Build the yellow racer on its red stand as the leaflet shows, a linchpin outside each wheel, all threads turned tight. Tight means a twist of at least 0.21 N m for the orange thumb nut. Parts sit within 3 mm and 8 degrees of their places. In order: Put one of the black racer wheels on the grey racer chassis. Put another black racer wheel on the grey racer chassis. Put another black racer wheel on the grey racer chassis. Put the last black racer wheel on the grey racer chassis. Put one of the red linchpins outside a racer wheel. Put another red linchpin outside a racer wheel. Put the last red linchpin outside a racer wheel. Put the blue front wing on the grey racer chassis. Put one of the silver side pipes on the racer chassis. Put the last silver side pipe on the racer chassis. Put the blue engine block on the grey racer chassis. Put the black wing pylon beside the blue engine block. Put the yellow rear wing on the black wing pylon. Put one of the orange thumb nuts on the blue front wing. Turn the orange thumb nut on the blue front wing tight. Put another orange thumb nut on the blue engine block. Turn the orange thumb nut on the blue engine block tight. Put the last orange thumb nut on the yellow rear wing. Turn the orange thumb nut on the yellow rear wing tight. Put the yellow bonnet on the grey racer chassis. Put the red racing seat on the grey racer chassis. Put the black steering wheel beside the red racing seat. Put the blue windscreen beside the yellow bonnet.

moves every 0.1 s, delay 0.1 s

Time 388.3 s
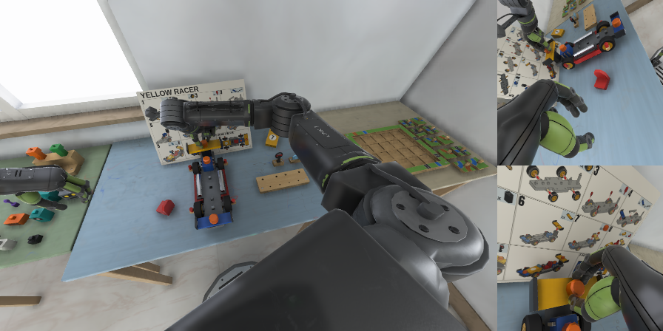C552 R457614369501600500546500589021t515529623i524565625m507566624r490543556l478541551e522565339 L385602300500600500415500447033t516477624i524430626m506429625r490459566l479461559e373556217

R501499500500520500500t501502500i500499500m500499500
R501499500500502500500t500499500i500501500m500501500
R502498500500484500500t500498500i500503500m500503500
R502498500499468500500e527495509
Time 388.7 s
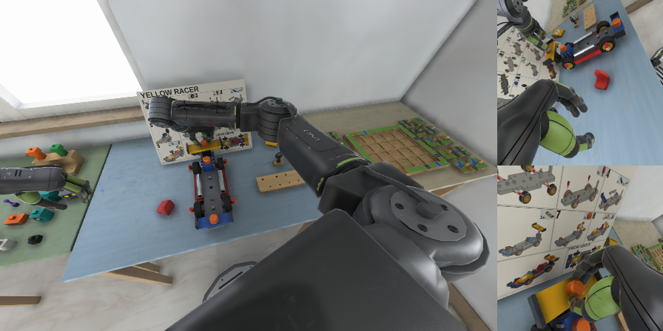C552 R457614369501600500552499585025t515527624i524567625m507567625r490543556l478541551e521565338 L385602300500600500415500447033t516477624i524430626m506429625r490459566l479461559e373556217

R502500499499457499500
R502500499500451499500e544492510
R502501498499448500500
R502499498499448500500
